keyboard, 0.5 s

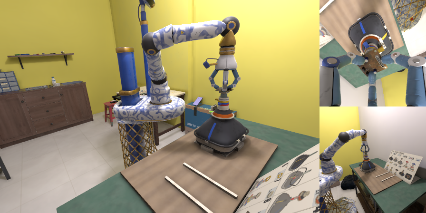R 276 164 656, -1 100 0, 34 0 94, 38, tips 0 -27 132, 26 14 133, -22 11 131. Base. Camera 435, -2 32 95, 100 6 0

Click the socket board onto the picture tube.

> a1 f13 x15 middle 1 -1 -1
